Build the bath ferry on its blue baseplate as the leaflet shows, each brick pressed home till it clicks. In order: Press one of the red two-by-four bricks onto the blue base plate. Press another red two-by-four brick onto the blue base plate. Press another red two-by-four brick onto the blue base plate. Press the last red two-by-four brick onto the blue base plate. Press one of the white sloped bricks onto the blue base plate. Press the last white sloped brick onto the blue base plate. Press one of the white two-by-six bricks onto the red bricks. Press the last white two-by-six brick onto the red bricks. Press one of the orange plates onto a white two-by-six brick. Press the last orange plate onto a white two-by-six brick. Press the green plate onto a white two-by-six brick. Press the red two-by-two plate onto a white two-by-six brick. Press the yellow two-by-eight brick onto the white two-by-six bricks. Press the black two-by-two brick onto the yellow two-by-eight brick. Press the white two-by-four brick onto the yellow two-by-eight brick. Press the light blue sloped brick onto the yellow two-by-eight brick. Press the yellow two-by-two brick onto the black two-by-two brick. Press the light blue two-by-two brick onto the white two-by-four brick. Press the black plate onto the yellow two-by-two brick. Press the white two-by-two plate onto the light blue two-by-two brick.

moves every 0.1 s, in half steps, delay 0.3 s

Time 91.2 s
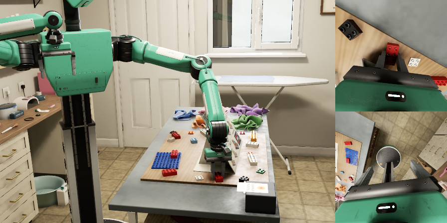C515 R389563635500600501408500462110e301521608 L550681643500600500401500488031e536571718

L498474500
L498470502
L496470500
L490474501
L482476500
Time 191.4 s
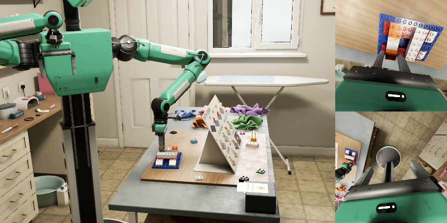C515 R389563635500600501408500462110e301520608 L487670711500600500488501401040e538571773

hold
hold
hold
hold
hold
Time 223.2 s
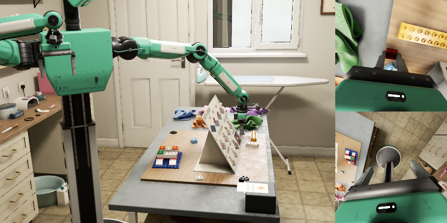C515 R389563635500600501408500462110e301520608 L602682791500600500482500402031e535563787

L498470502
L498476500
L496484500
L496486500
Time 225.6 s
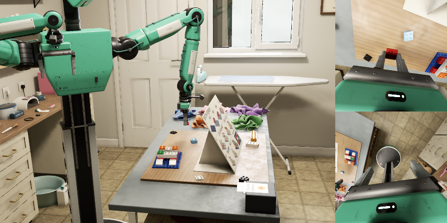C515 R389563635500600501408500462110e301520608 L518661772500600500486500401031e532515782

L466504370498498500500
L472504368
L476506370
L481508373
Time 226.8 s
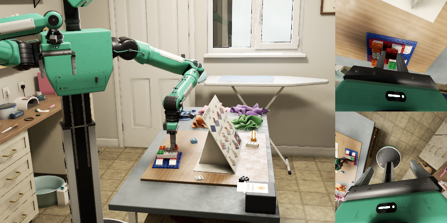C515 R389563635500600501408500462110e301520608 L501665696500600500488500401031e530588782

hold
hold
hold
hold
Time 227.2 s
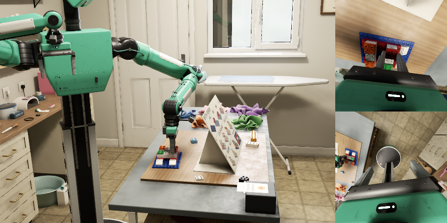C515 R389563635500600501408500462110e301520608 L501669694500600500488500401031e528593780

hold
L500498502
hold
hold
hold
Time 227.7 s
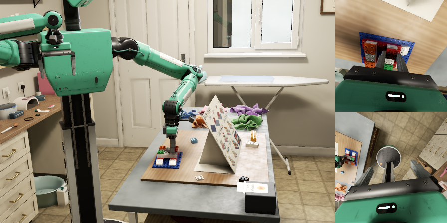C515 R389563635500600501408500462110e301520608 L501669694500600500488500401031e528593780

L496504502500502498500
L494508503
L496510502
L498508500
L498504500
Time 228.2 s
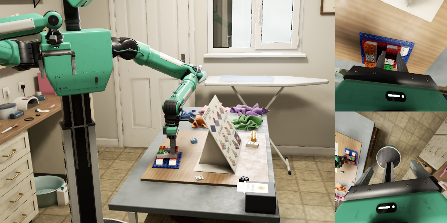C515 R389563635500600501408500462110e301520608 L501669694501600500488500401031e528593780

hold
hold
hold
hold
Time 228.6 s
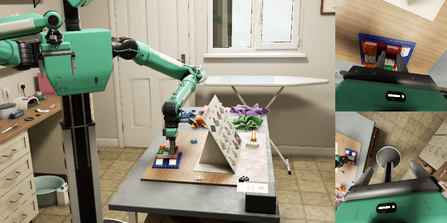C515 R389563635500600501408500462110e301520608 L501671694501600500487500401031e528594780

L498500500500500498500
L496498500
L496500498
L498500498
L498500498
L498504498
L498514500
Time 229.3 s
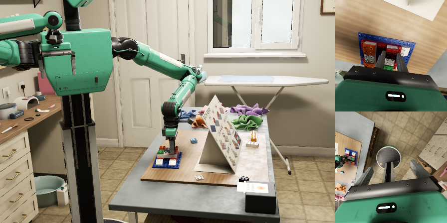C515 R389563635500600501408500462110e301520608 L501671694502600500487500401031e528594780

L498524500
L498524502
L498524502
L498506502
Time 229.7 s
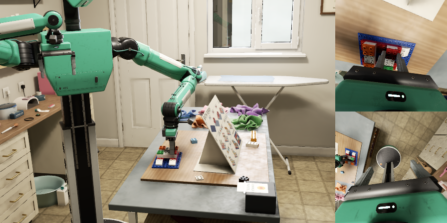C515 R389563635500600501408500462110e301520608 L501672694502600500487500401031e527595779

L498492502
L498490502
hold
L496494504
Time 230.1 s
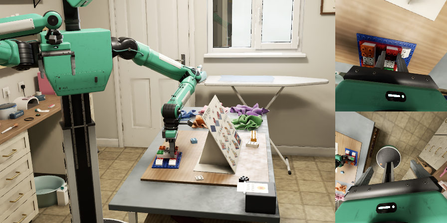C515 R389563635500600501408500462110e301520608 L501673694502600500487500401031e527596779

hold
hold
hold
L498498500500500500511
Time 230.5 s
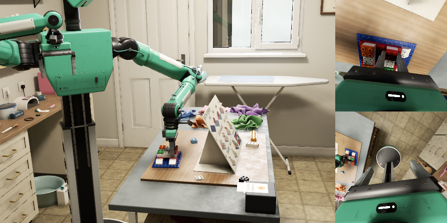C515 R389563635500600501408500462110e301520608 L501672694502600500487500401031e527595780

hold
hold
hold
L498490502
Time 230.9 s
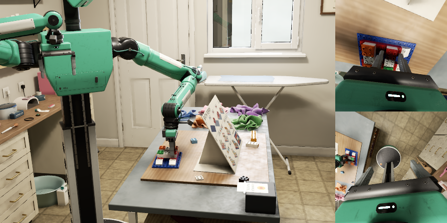C515 R389563635500600501408500462110e301520608 L501672694502600500487500401042e527595780

L500474502
L502446504500496500500
L509416511500490500500
L518394523500484500500
L531386535500480502500
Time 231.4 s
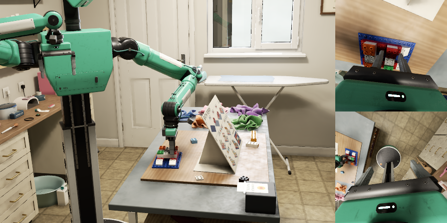C515 R389563635500600501408500462110e301520608 L501670694502600500487500401042e528593780

L538392541500478502500
L536410539500480500500
L531426535500484500500e505314490
L535428535502484500500e488330497
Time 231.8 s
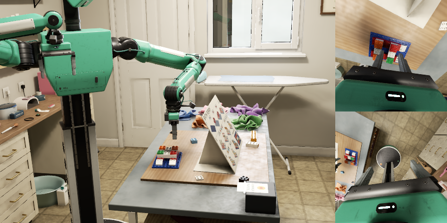C515 R389563635500600501408500462110e301520608 L505650698502600500498500400042e535573783

L548418548502478502500e461330513
L559410559500474502500e438334528
L572408566500470500500e423358539
L578410569500470500500
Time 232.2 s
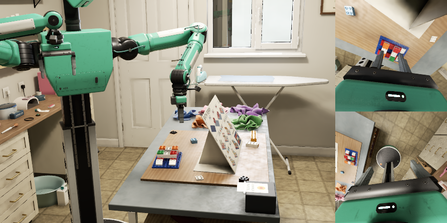C515 R389563635500600501408500462110e301520608 L513632706502600500512500401042e536532783

L587422571500470500500
L595432570500468500500
L604450569502466500500
L610466569502466500500
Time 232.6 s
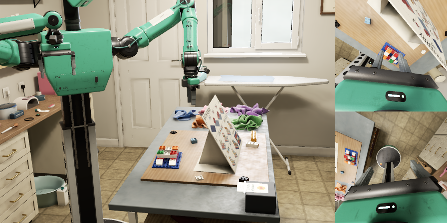C515 R389563635500600501408500462110e301520608 L528614719501600500532500405042e521500791

L614490566502468500500
L618510562500468500500e522528498
L615536556500466500500e539540487
L609554555502466500500e549554482
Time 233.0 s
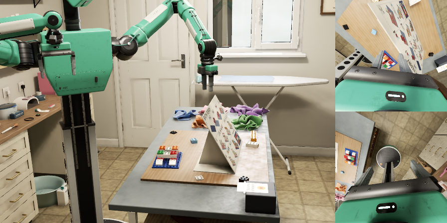C515 R389563635500600501408500462110e301520608 L550602733501600500554500416042e511494799

L599574552502468500500e554566479
L593586548502468498500
L582596547502470498500
L574602546502470498500
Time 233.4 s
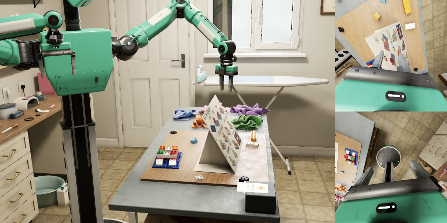C515 R389563635500600501408500462110e301520608 L575608746500600500573500432042e518502798

L566608544500470498500
L560612545500472498500
L556616545502474498500
L552618544502474500500
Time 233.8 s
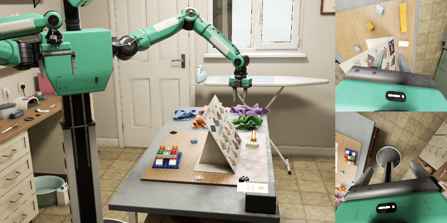C515 R389563635500600501408500462110e300520608 L594628756499600500587500450042e528519794

L546616542500476500500
L540608539500480498500
L527588530502486498500
L514564521502490498500
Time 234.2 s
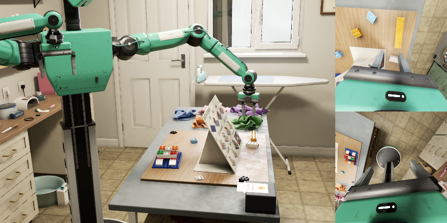C515 R389563635500600501408500462110e300520608 L607652766499600500595501469042e536542788

L505538512
L498518504
hold
hold
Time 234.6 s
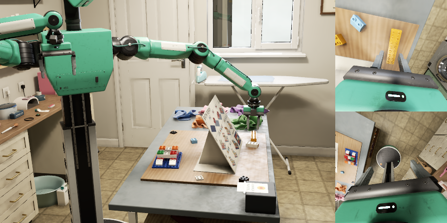C515 R389563635500600501408500462110e300520608 L614670772500600499598500480042e538563781

hold
hold
hold
L496496498
hold
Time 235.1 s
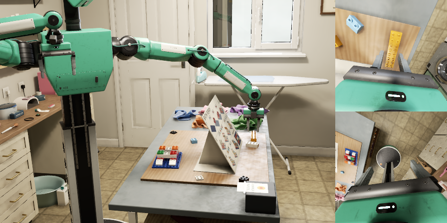C515 R389563635500600501408500462110e300520608 L615673772500600500598500480042e537566780

hold
hold
L500504498
L500514496
L500524496
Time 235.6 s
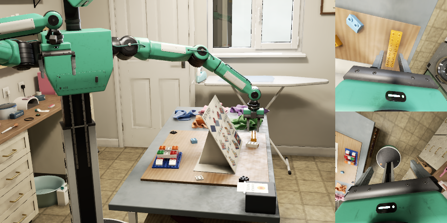C515 R389563635500600501408500462110e300520608 L615673772500600500598500480042e537566780

L500528498
L498524500
L496516502
hold
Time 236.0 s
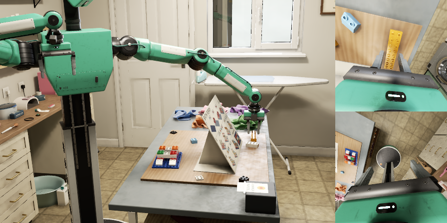C515 R389563635500600501408500462110e300520608 L615677771500600500598500480042e537570778

hold
hold
hold
L498498500500500500479
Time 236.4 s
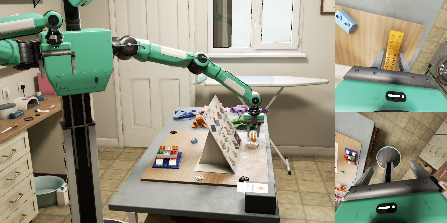C515 R389563635500600501408500462110e300520608 L615680771500600500598500480042e537575776

hold
hold
hold
hold
hold
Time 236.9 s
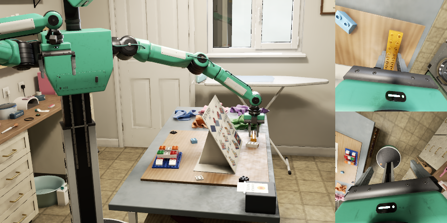C515 R389563635500600501408500462110e300520608 L615680771500600500598500480031e537575775

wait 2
L496490500
L496476500
L496452500
L494420499
L485394491
L472378480
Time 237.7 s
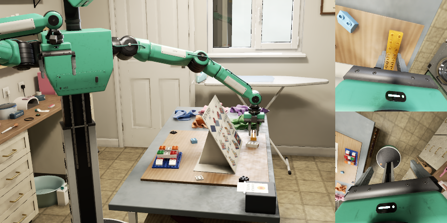C515 R389563635500600501408500462110e300520608 L615677771500600500598500480030e537573777

L459376471
L450380462e478396542
L442386455
L433392452
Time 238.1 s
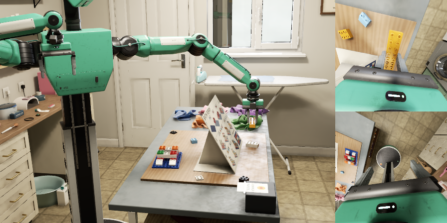C515 R389563635500600501408500462110e300520608 L611656768501600500598499480030e537551785

L427398448
L423402445
L419408443
L415414441
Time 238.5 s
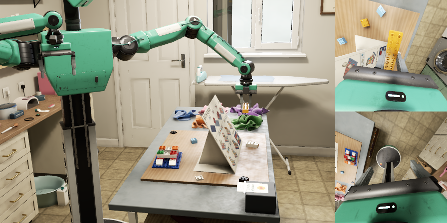C515 R389563635500600501408500462110e300520608 L601635760501600500598499480030e531528794

L410418440
L406424440
L398432441
L392444441
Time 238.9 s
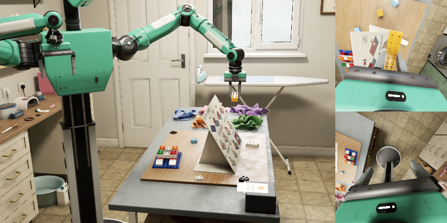C515 R389563635500600501408500462110e301520608 L582614746501600500598499480030e523512798

L385462444
L379484450e483468491
L378510457e495476484
L380536464e510492477
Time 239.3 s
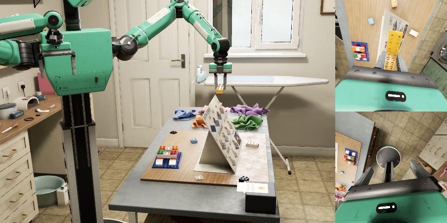C515 R389563635500600501408500462110e301520608 L560601734501600500598499480030e515501800

L389558468e529510467
L397574469
L403584466
L408588464498498502500
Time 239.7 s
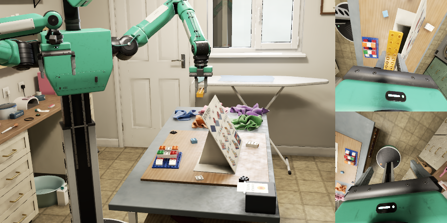C515 R389563635500600501408500462110e301520608 L535606725501600500598499480030e513495797

L414590459498494500500
L418592457500494500500
L424594455500494500500
L432596454500494500500
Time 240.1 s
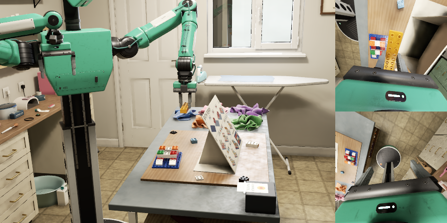C515 R389563635500600501408500462110e301520608 L516624717500600500598500481030e526506788

L442598459498494498500
L451600466498494498500
L462594475
L477574486
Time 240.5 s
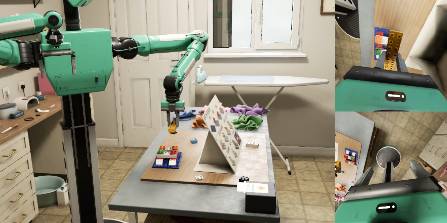C515 R389563635500600501408500462110e301520608 L501645707500600500599500485030e538547784

L492550495500500500500
L498526500
hold
hold
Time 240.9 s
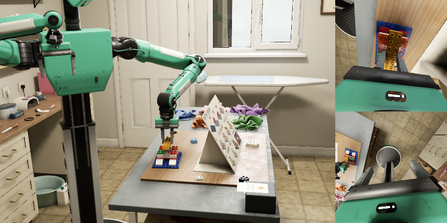C515 R389563635500600501408500462110e301520608 L495663703500600500599500487030e533579782

hold
hold
L496502498501500514500
L496504496502500524500
L498506496502500520500
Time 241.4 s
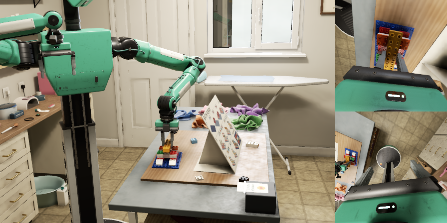C515 R389563635500600501408500462110e301520608 L495666703500600500599500487030e532581782

L498508500
L498508502
L500504502500500496500
L500502502499500484500
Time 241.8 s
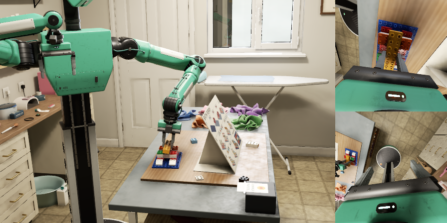C515 R389563635500600501408500462110e301520608 L495667702488599501598512488030e533580782

L496502500496500474500
L496500500496500480500
L496498500499500492500
hold
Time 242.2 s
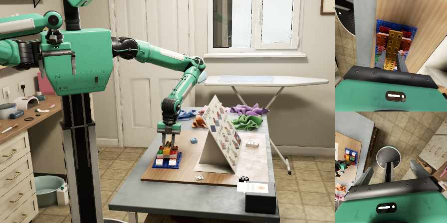C515 R389563635500600501408500462110e301520608 L495669702495600500599505487030e532581782

hold
hold
L498498502
hold
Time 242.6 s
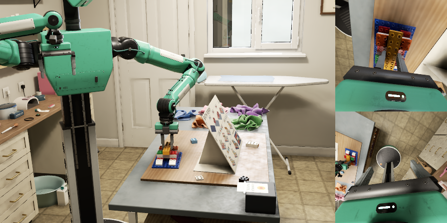C515 R389563635500600501408500462110e301520608 L495669702501600500599499487030e531584782

L498498504
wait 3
L498500502
hold
L498500504
L500500504
L500502504
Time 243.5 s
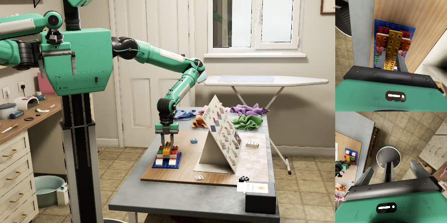C515 R389563635500600501408500462110e301520608 L495669702501600499599499487030e531584782

L502504504
L500516504
L500528502
L498532502
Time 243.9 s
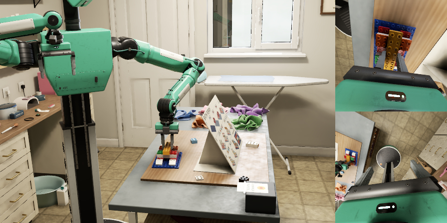C515 R389563635500600501408500462110e301520608 L495669703501600499599499487030e532583782

hold
L498506504
L498490504
L498488504
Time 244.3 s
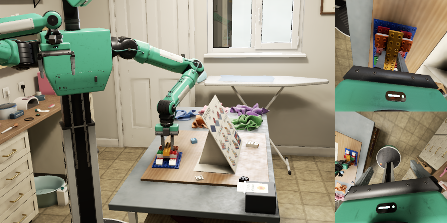C515 R389563635500600501408501462110e301520608 L495671702501600499599499487031e531585782

hold
hold
hold
hold
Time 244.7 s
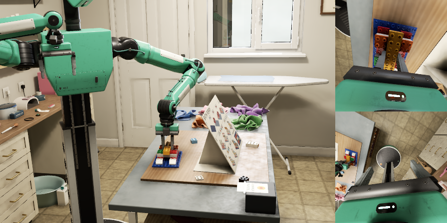C515 R389563635500600501408500462110e301520608 L495671703501600500599499487031e531584782

L498496500500500500511
L498496500
hold
hold
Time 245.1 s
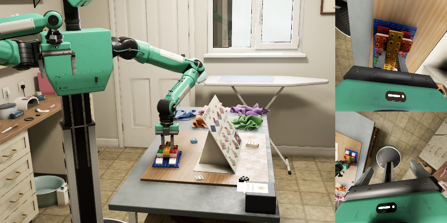C515 R389563635500600501408500462110e301520608 L495670703501600500599499487031e531584782

L498496500
L498488500
L498478502
L498474502
L498476502
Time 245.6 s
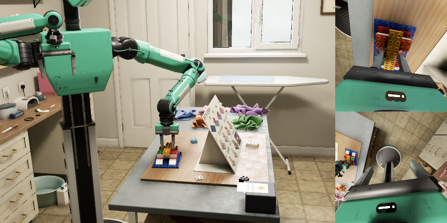C515 R389563635500600501408500462110e301520608 L495670703501600500599499487042e531584782

L498486502
L498494500
hold
hold
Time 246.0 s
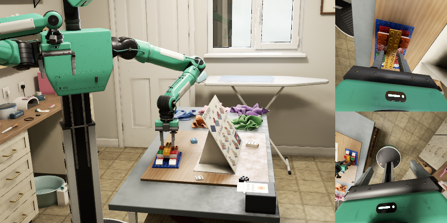C515 R389563635500600501408500462110e301520608 L495665703501600500599499487042e532581782

L498498502
hold
Le505494490
L498498500e513482483
Le514478479
Le514478479
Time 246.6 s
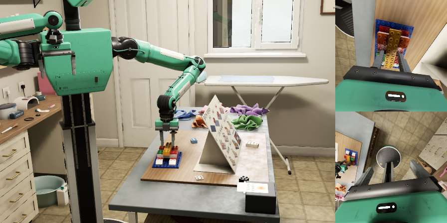C515 R389563635500600501408500462110e301520608 L495665703501600500599499487042e533581782

Le512480481
Le510480481
Le510480481
Le508484481
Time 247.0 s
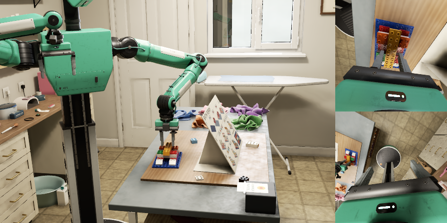C515 R389563635500600501408500462110e301520608 L495665703501600500599499488042e535576779

Le507488483
Le509484483
Le506486481
Le507486483
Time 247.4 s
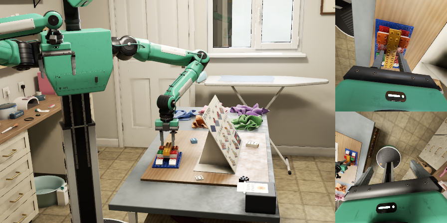C515 R389563635500600501408500462110e301520608 L495665703501600500599499488042e538572775

Le507486485
L498498500500502500500e506486481
Le506486481
hold
